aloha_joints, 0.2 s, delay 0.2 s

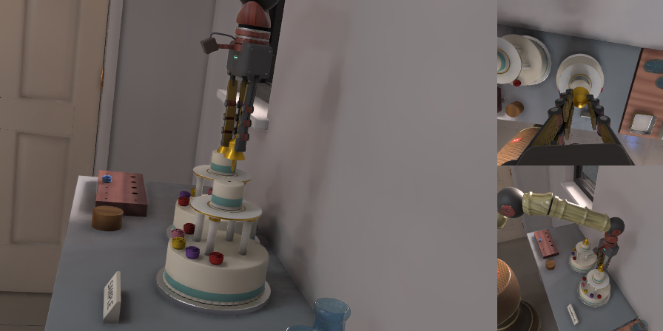R joints 46 31 8 68 0 73 -35, 521 -505 307, 0 0 -100, -19 -98 0, 26. Torso joints 250. Base. Camera -105 -1398 509, 58 78 -22, 81 -56 15
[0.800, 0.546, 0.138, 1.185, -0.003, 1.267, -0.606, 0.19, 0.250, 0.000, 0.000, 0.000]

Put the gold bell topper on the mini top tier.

[0.802, 0.545, 0.164, 1.214, -0.003, 1.214, -0.608, 0.16, 0.250, 0.000, 0.000, 0.000]
